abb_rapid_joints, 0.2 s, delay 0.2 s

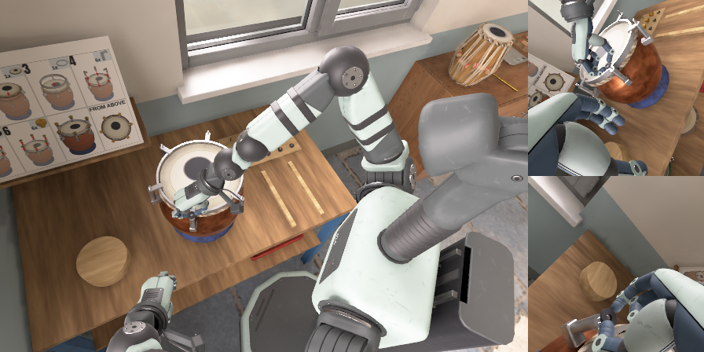R joints 142 2 40 110 13 -2 -24, 474 42 279, 0 0 -100, 73 68 0, 7, tips 15 25 91, 15 51 92, 5 37 54, -8 36 48. L joints 149 73 51 123 57 -29 -88, 397 242 322, -3 -1 -100, -51 86 0, 43, tips 13 -12 105, 20 -67 105, 5 -67 105, -8 -34 55. Torso joints 716. Base. Camera 246 316 1012, 13 -54 -83, -90 -42 13
T_ROB_R: MoveAbsJ [142.4,2.4,39.8,110.2,13.4,-2.4,-23.8], vmax, fine, tool0;
T_ROB_R: g_MoveTo 7.0;
T_ROB_R: Set_thumb [15.0,24.8,90.7];
T_ROB_R: Set_index [15.4,51.3,92.2];
T_ROB_R: Set_middle [5.1,37.5,53.8];
T_ROB_R: Set_ring [-8.1,35.7,48.1];
T_ROB_L: MoveAbsJ [149.0,73.0,51.1,123.3,57.3,-28.8,-87.8], vmax, fine, tool0;
T_ROB_L: g_MoveTo 43.2;
T_ROB_L: Set_thumb [12.9,-11.6,104.7];
T_ROB_L: Set_index [19.8,-67.4,105.1];
T_ROB_L: Set_middle [5.0,-67.4,105.1];
T_ROB_L: Set_ring [-8.3,-33.5,55.1];
Set_torso [716.1];
Set_base [0.0,0.0,0.0];

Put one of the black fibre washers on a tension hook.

T_ROB_R: MoveAbsJ [141.2,2.0,39.3,110.7,13.2,-0.7,-23.9], vmax, fine, tool0;
T_ROB_R: g_MoveTo 0.0;
T_ROB_R: Set_thumb [14.7,28.9,89.2];
T_ROB_R: Set_index [15.4,47.4,89.5];
T_ROB_R: Set_middle [5.2,37.6,53.8];
T_ROB_R: Set_ring [-8.1,35.8,48.0];
T_ROB_L: g_MoveTo 43.1;
T_ROB_L: Set_thumb [12.8,-11.8,104.6];
T_ROB_L: Set_index [19.8,-67.6,105.1];
T_ROB_L: Set_middle [4.9,-68.0,105.2];
T_ROB_L: Set_ring [-8.3,-33.5,55.2];
